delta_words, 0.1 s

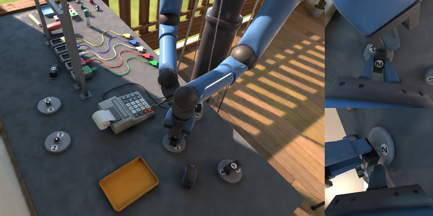R 158 782 510, 35 58 -74, -26 82 51, 0. L 117 759 474, -1 100 0, 95 0 -32, 28. Base. Camera 1678, 7 78 63, 100 -9 0

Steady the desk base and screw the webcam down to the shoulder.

R right 1 down 11 tipaway 1 L down 1 cw 26 close 10 B500500500
